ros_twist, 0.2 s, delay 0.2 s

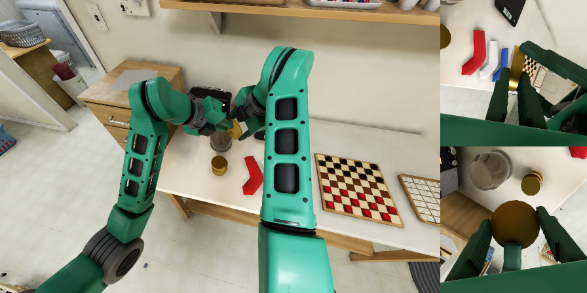R 556 247 323, 5 41 -91, -35 -85 -40, 66. L 533 258 334, 70 -27 -66, 47 -53 71, 14. Base. Camera 255 50 693, 45 40 -80, 67 -74 0

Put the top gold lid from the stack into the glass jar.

right_twist: {linear: {x: 0.000, y: 0.000, z: 0.000}, angular: {x: 0.00, y: 0.00, z: 0.00}}
right_gripper: {position: 0.085}
left_twist: {linear: {x: 0.000, y: 0.000, z: 0.000}, angular: {x: 0.00, y: 0.00, z: 0.00}}
left_gripper: {position: 0.000}
cmd_vel: {linear: {x: 0.000, y: 0.000}, angular: {z: 0.00}}
